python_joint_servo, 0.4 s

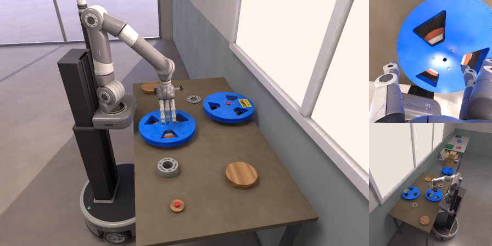R joints 20 -9 15 139 -8 60 54, 364 0 131, -1 7 -100, 18 -98 -7, 152, tips 0 -92 177, 30 122 159, 0 90 178, -30 123 158. Torso joints 708. Base. Camera 483 -1235 937, -1 81 -59, 100 2 1
arm.servo_j([0.343, -0.150, 0.267, 2.420, -0.144, 1.040, 0.939])
arm.gripper.move(0.152)
arm.move_thumb(0.000, -0.092, 0.177)
arm.move_index(0.030, 0.122, 0.159)
arm.move_middle(0.000, 0.090, 0.178)
arm.move_ring(-0.030, 0.123, 0.158)
torso.move(0.708)
base.move(0.000, 0.000, 0.000)

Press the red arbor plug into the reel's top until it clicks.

arm.servo_j([0.399, -0.108, 0.185, 2.391, -0.172, 1.037, 0.823])
arm.gripper.move(0.132)
arm.move_thumb(0.000, -0.078, 0.176)
arm.move_index(0.030, 0.125, 0.157)
arm.move_middle(0.000, 0.075, 0.178)
arm.move_ring(-0.030, 0.124, 0.157)
